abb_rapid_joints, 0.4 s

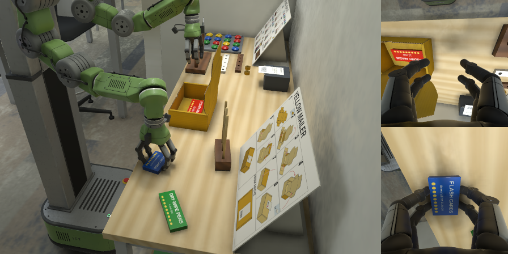R joints 20 -14 69 43 41 -121 35, 481 -341 865, 0 0 -100, 97 -22 0, 52, tips 19 -33 146, 18 35 146, -18 35 146, -18 -33 147. L joints 3 -17 76 62 71 -149 -30, 511 184 1006, 13 -14 -98, 5 99 -14, 59, tips 19 38 147, 18 -37 147, -18 -37 147, -18 37 147. Torso joints 758. Base. Camera 738 -1127 1583, -15 80 -58, 98 19 2
T_ROB_R: MoveAbsJ [19.6,-14.2,68.8,43.0,41.1,-120.7,34.6], vmax, fine, tool0;
T_ROB_R: g_MoveTo 52.1;
T_ROB_R: Set_thumb [18.7,-33.3,146.3];
T_ROB_R: Set_index [18.4,34.8,146.5];
T_ROB_R: Set_middle [-18.4,34.8,146.5];
T_ROB_R: Set_ring [-18.4,-33.4,146.5];
T_ROB_L: MoveAbsJ [3.4,-16.6,75.9,61.5,70.5,-149.0,-30.4], vmax, fine, tool0;
T_ROB_L: g_MoveTo 59.3;
T_ROB_L: Set_thumb [18.8,38.0,146.9];
T_ROB_L: Set_index [18.4,-37.3,146.5];
T_ROB_L: Set_middle [-18.4,-36.9,146.9];
T_ROB_L: Set_ring [-18.4,37.5,146.7];
Set_torso [757.7];
Set_base [0.0,0.0,0.0];

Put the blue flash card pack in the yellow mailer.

T_ROB_R: MoveAbsJ [18.9,-16.6,83.4,39.3,49.9,-134.6,44.1], vmax, fine, tool0;
T_ROB_R: g_MoveTo 37.2;
T_ROB_R: Set_thumb [18.6,-15.7,141.7];
T_ROB_R: Set_index [18.4,9.0,139.7];
T_ROB_R: Set_middle [-18.4,9.0,139.7];
T_ROB_R: Set_ring [-18.4,-8.8,139.7];
T_ROB_L: g_MoveTo 59.2;
T_ROB_L: Set_index [18.4,-37.4,146.6];
T_ROB_L: Set_middle [-18.4,-37.3,147.0];
T_ROB_L: Set_ring [-18.4,37.5,146.8];
Set_base [-0.1,0.1,0.0];
